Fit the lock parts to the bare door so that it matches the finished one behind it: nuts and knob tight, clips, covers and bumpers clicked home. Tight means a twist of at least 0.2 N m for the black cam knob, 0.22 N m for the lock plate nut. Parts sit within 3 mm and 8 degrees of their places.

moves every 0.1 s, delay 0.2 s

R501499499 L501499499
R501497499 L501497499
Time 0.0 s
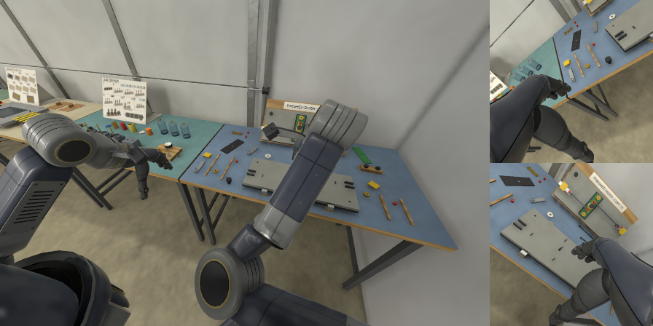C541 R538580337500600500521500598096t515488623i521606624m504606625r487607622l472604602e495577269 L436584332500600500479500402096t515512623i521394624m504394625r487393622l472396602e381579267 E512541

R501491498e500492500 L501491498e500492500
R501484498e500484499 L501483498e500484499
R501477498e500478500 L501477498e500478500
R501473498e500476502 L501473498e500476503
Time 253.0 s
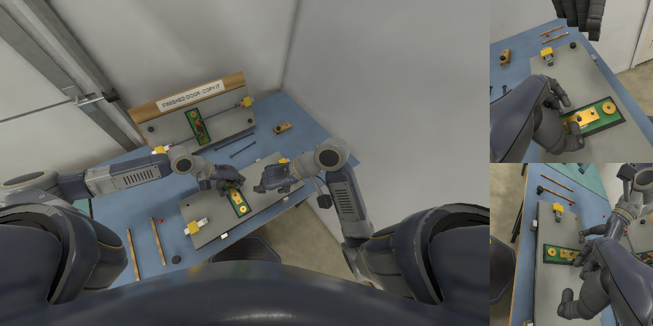C560 R519628296500600500400500495023t516520606i517573607m506544574r490540565l479539559e580621250 L487643306517593468416496445013t517474606i517433607m506457574r490460566l478461559e385580276 E500560

R453514471501479501500i500502501 L454496520505455507500t500497500i500501500e496526440
R451515470501478501500 L451497522505456509500t500499500i500502500
R451516470500482501500 L450499525505475510500i500501500
R450516470500487501500 L450500527504499510500t500499499i500502499
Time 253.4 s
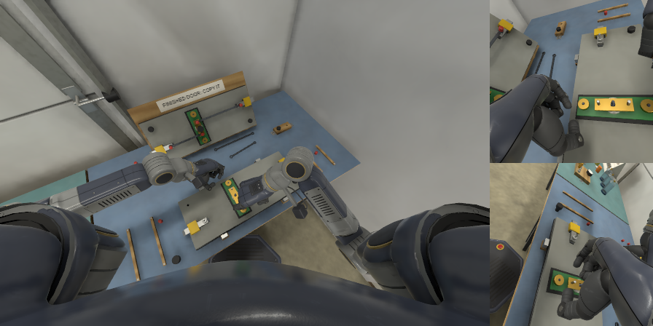C560 R500635285500600500406500467024t516520606i517573607m506544574r490540566l478539560e575622259 L469641316521597486461495408009t517471606i518436608m506457574r490460566l478461559e383588252 E500560

R456514474500493501500e476502515 L457501523503516508500t500498500i500499500
R464512479500499501500t500501500e480502506 L468500517503523505500
R468510480500503501500 L473499513504525504500
R465511478501507501500 L474498512505524504500
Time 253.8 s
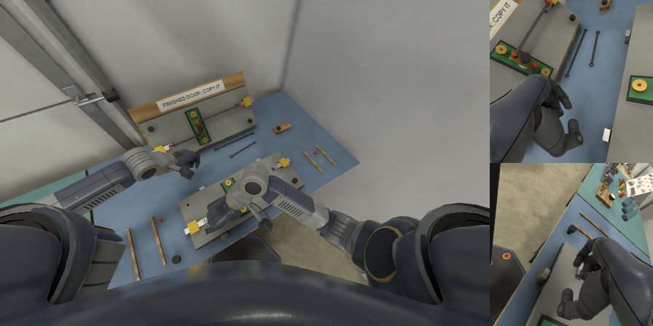C560 R480641272501600499413500451024t516520606i517574608m506544574r490540566l478539560e566622267 L448641327509599492460496409008t517470606i518437607m506457574r490460566l478461559e376571255 E500560

R457514474501512501500 L473498513505520504500
R451515471500514501500 L475499512504514503500
R451516471500513501500 L478500510504508502500
R457515475500511502500 L486500507503504501500
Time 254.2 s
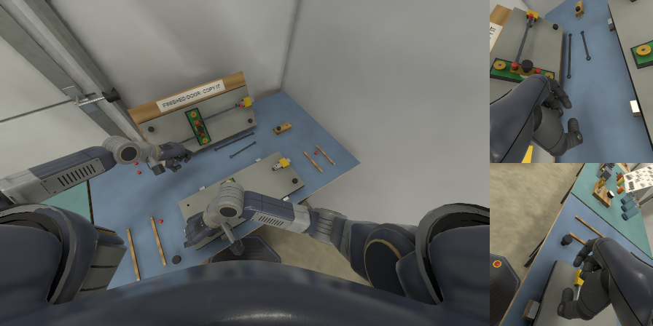C560 R462648262501600500407501462023t516521606i517574608m506544574r490540566l478539560e555621272 L435641333501600497433498426008t517469606i518436608m506457574r490460566l478461559e374562257 E500560

R466513480500507502500 L495499502
R475512485
R483513490 L502499499
R490511495
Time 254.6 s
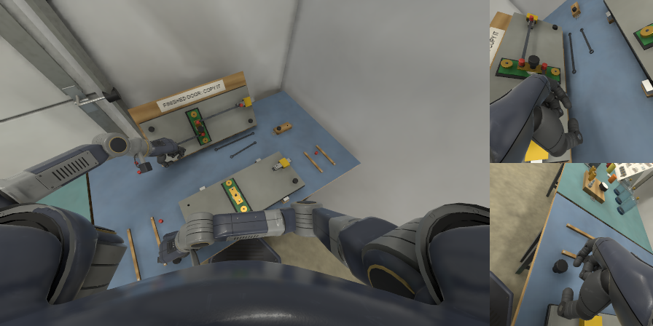C560 R445654252501600500403501474023t516521606i517574608m506544574r490540566l478539560e542619276 L431641336500600500429500430008t517469606i518436608m506457574r490460566l478461559e375564256 E500560

R496505499
hold
hold
hold
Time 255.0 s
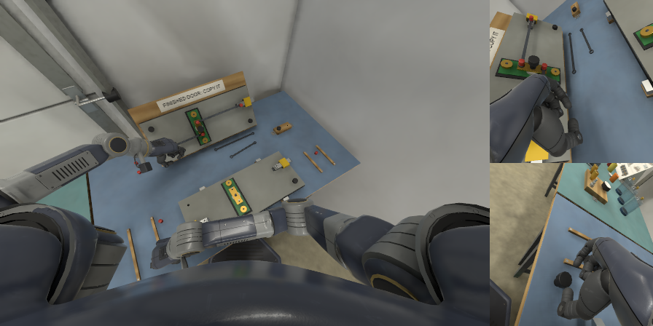C560 R441658250500600500403500474023t516521606i517574608m506544574r490540566l478539560e540618276 L430641336500600500429500430008t517469606i518436608m506457574r490460566l478461559e375564256 E500560

hold
hold
L502499499
hold
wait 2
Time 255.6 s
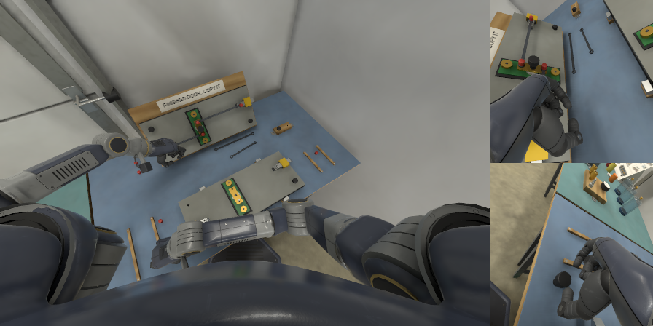C560 R441658250500600500403500475023t516521606i517574608m506544574r490540566l478539560e540619276 L431641336500600500429500430008t517469606i518436608m506457574r490460566l478461559e375564256 E500560

R502505498
R502509498
R501511499
R501510499
R501508499
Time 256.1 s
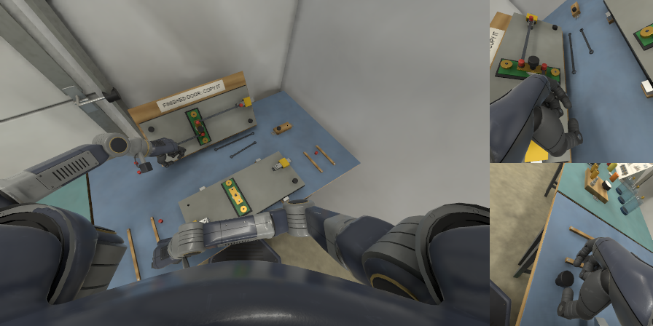C560 R441661250500600500403500475023t516521606i517574608m506544574r490540566l478539560e541619275 L431641336500600500429500430008t517469606i518436608m506457574r490460566l478461559e375564256 E500560

R501505499
R501502499
hold
hold
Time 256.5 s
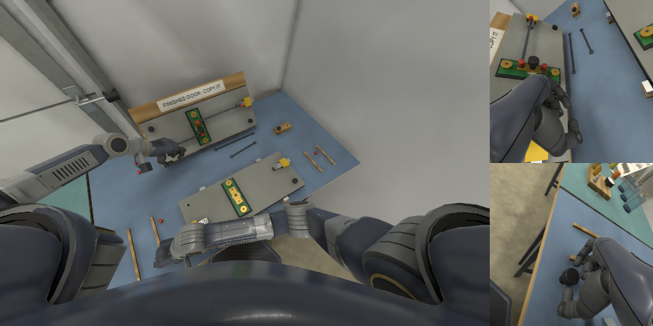C560 R441664250500600499403500475023t516521606i517574608m506544574r490540566l478539560e541620274 L431641336500600500429500430008t517469606i518436608m506457574r490460566l478461559e375564256 E500560

Rt500504500i500496500
Rt500505500i500495500
Ri500495500
Rt501503500i501495500
Ri501495500
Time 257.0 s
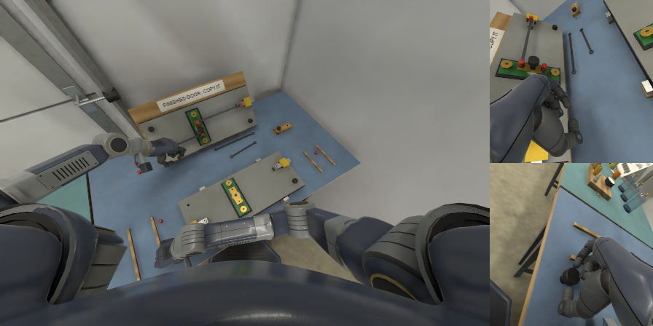C560 R441664250500600500403500475018t516524606i517570608m506544574r490540566l478539560e541620274 L431641336500600500429500430008t517469606i518436608m506457574r490460566l478461559e375564256 E500560

Ri501495500
Rt500502500i500495500
Rt500499500i500499500
Rt500503499i500497498m500500498r500500499l501500498
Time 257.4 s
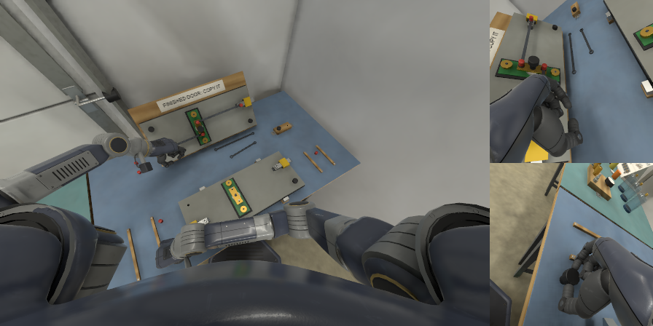C560 R441664250500600500403500475013t517526606i518565608m506544574r490540566l478539560e541620274 L431641336500600500429500430008t517469606i518436608m506457574r490460566l478461559e375564256 E500560

Rt500506498i501494497m500500497r500500497l501500497
Rt500507497i501493496m500500497
Rt500507498i501492497m500500497r500500497l501500497
Rt501507498i502491497m500500497r500500497
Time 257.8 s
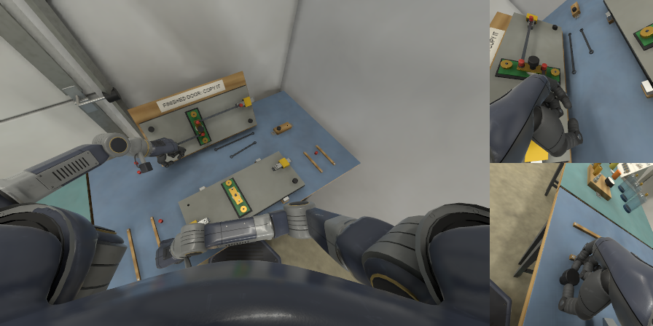C560 R441664250500600500403500475011t517528606i518564608m506544572r490540564l479539558e541620274 L431641336500600500429500430008t517469606i518436608m506457574r490460566l478461559e375564256 E500560

Rm500500497l501500498
Rm500500497r500500497l500500498
hold
R501497499t500507497m500500497r500501497l500500498
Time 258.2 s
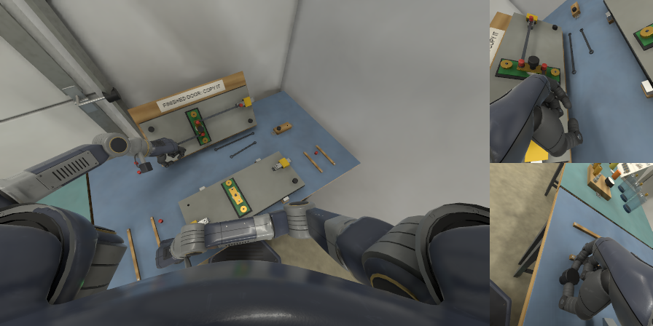C560 R441664250500600500403500475011t518528607i518564608m507544569r490540561l480539555e541620274 L431641336500600500429500430008t517469606i518436608m506457574r490460566l478461559e375564256 E500560

R501493499
R501489499m500500497r500501498l500501498
R501485499
R501479499
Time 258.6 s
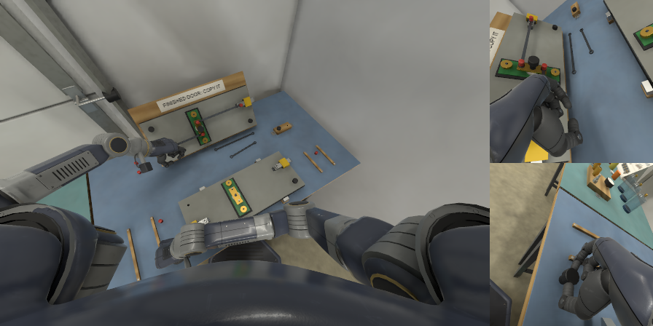C560 R441662250500600500403500475011t518528607i518564609m507544565r490541558l479539553e541619275 L431641336500600500429500430008t517469606i518436608m506457574r490460566l478461559e375564256 E500560

R501474500m500501498r499501499l500501499e493494511
R504470503500499500500
R509468509
R520471520500497500500i501491495r500501499l500501499
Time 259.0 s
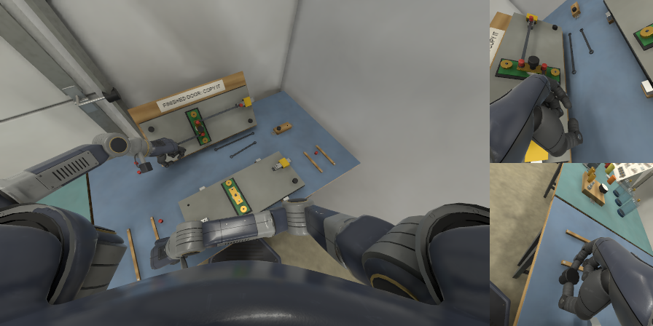C560 R441652250500600500403500474011t518528607i518564609m507545563r490541557l478541552e539617279 L431641336500600500429500430008t517469606i518436608m506457574r490460566l478461559e375564256 E500560

R530478531500495499500
R536487538500494499500
R539494541500494499500
R540498542500494499500
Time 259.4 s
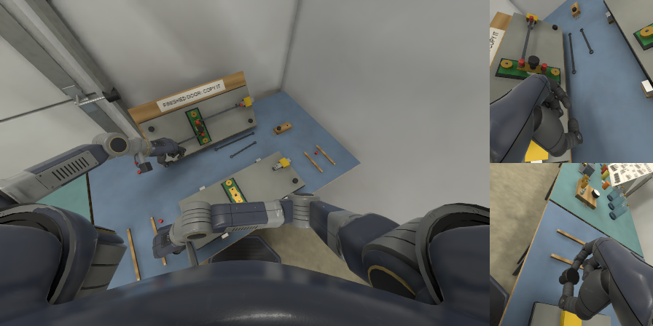C560 R451641261500600500405500469011t518528607i518564608m507545562r490542556l478542551e549618280 L431641336500600500429500430008t517469606i518436608m506457574r490460566l478461559e375564256 E500560

R540500542499494499500
R539501542499494499500e525497502
R539501542500494499500e522494505
R538501541500494498500
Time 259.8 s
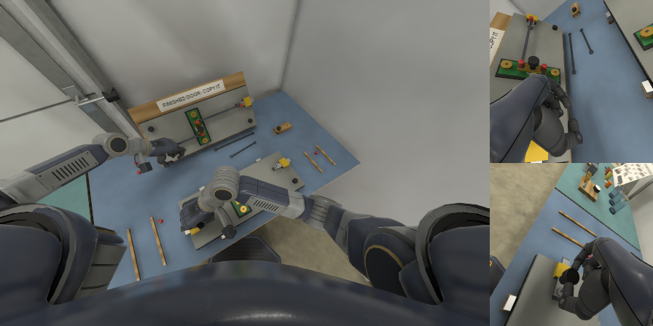C560 R468640279500600499408500461011t518528607i518564608m507545562r490542556l478542551e561618278 L431641336500600500429500430008t517469606i518436608m506457574r490460566l478461559e374564256 E500560

R536501538500495499500
R530502533500496499500
R524504525500496499500
R518507518500497499500
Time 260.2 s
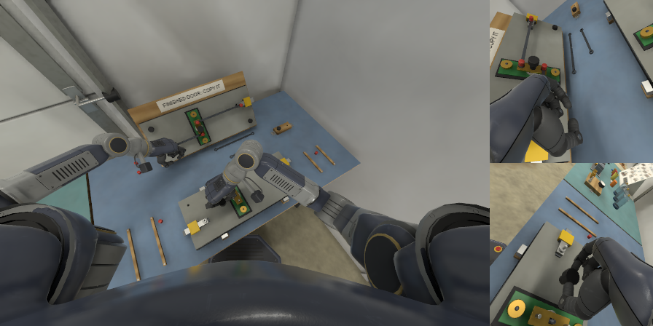C560 R484641297501600499411500454011t518528607i518564608m507545562r490542556l478542551e568616280 L430641336500600500429500430008t517469606i518436608m506457574r490460566l478461559e374564256 E500560

R513509512
R507507506
hold
hold
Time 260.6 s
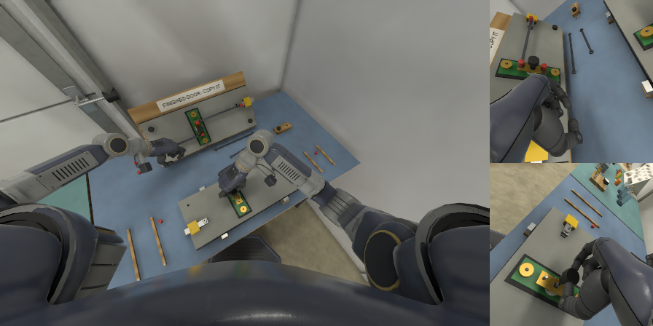C560 R490644305502600499413501451011t518528607i518564608m507545562r490542556l478542551e570615280 L430641336500600500429500430008t517469606i518436608m506457574r490460566l478461559e374564256 E500560

hold
R500499499500499500500e505495507
Re514487516
Re519480521
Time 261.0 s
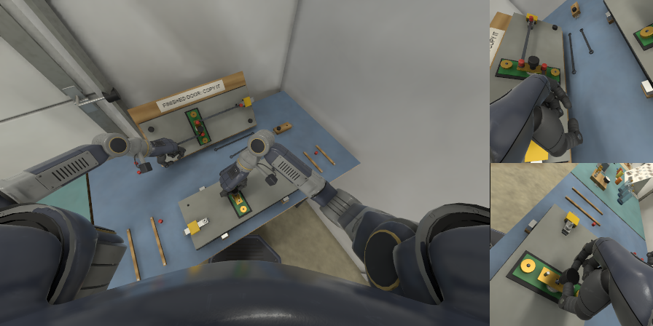C560 R490644305502600499413501450011t518528607i518564608m507545562r490542556l478542551e571615281 L430641336500600500429500430008t517469606i518436608m506457574r490460566l478461559e374564256 E500560

Re520476522
Re519474523
Re517472523
Re514469523
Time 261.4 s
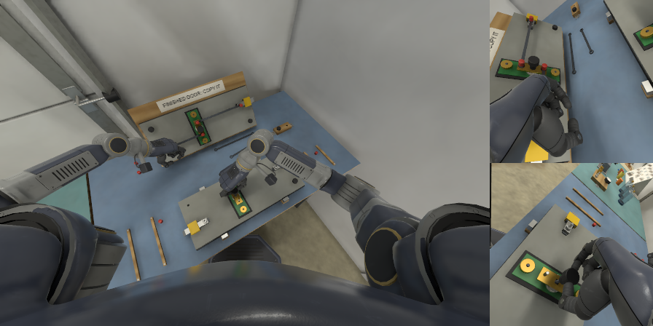C560 R490644305503600499413502450011t518528607i518564608m507545562r490542556l478542551e579605291 L430641336500600500429500430008t517469606i518436608m506457574r490460566l478461559e374564256 E500560

Re512467523
Re509466522
Re506465521
Re503467518
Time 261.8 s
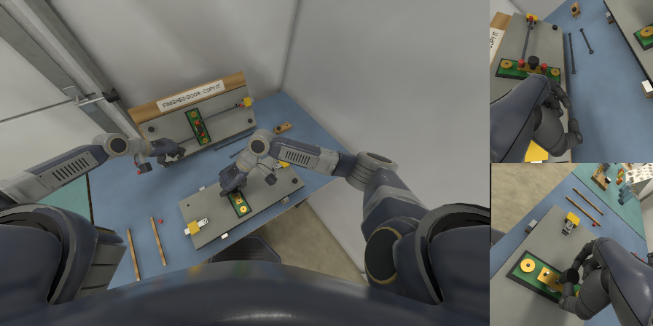C560 R490644305503600499413502450011t518528607i518564608m507545562r490542556l478542551e584590301 L430641336500600500429500430008t517469606i518436608m506457574r490460566l478461559e374564256 E500560

hold
hold
hold
Rt499507497r500501500
